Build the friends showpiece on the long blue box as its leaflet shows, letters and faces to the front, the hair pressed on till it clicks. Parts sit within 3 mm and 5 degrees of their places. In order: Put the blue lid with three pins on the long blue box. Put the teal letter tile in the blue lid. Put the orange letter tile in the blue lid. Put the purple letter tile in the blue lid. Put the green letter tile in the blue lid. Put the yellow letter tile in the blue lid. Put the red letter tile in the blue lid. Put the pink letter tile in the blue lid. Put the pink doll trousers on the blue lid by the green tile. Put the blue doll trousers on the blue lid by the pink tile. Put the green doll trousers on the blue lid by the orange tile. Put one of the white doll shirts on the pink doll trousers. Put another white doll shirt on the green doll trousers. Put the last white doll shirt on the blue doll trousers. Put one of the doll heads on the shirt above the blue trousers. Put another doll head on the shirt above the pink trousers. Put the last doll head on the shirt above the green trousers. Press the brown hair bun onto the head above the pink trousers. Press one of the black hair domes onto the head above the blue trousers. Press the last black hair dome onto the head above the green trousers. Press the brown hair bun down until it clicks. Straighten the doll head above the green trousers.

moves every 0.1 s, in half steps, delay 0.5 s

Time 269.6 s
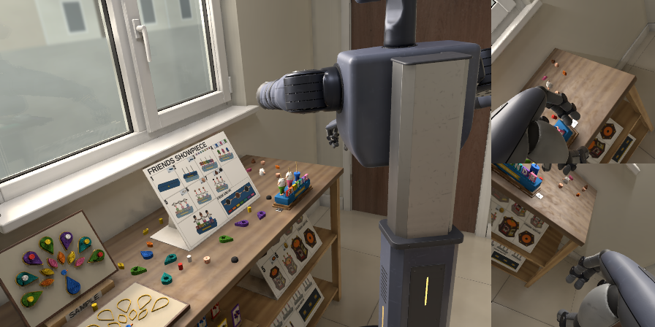C522 R643649608500600500423500564037t515521624i524573625m506573625r490540566l479540559e718578541 L584634608500600500554500416038t515479624i524427625m507427625r490460566l479461559e519573579

R498500502 B500500466
B500500476
R496498502 B500500487
R496498502 L496500502 B502500496
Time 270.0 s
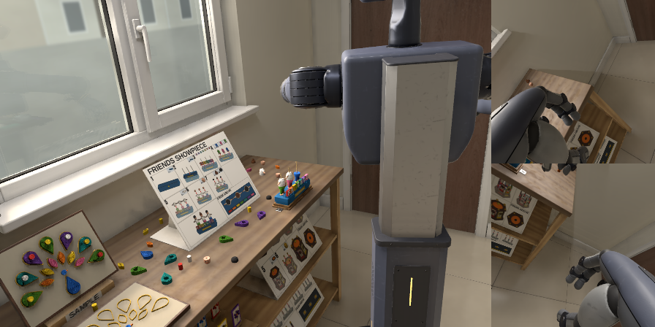C522 R667649595500600500438500578037t515521624i524573625m506573625r490540566l479540559e727578515 L610634608500600500537500407038t515479624i524427625m507427625r490460566l479461559e539573591

B510500500
B522500501
B534500500
B545500500
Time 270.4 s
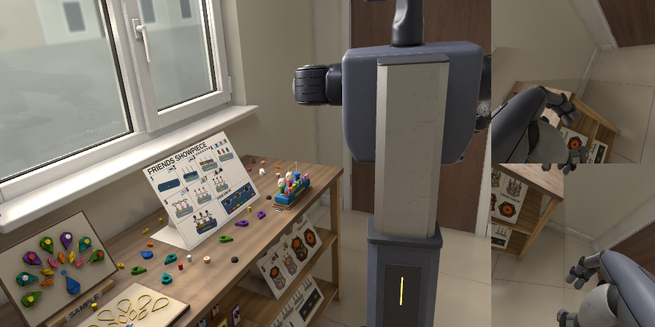C522 R678649587500600500446500584037t515521624i524573625m506573625r490540566l479540559e730578501 L623634605500600500527500404038t515479624i524427625m507427625r490460566l479461559e551573597

B554500500
B560500500
B563500499
B564500499
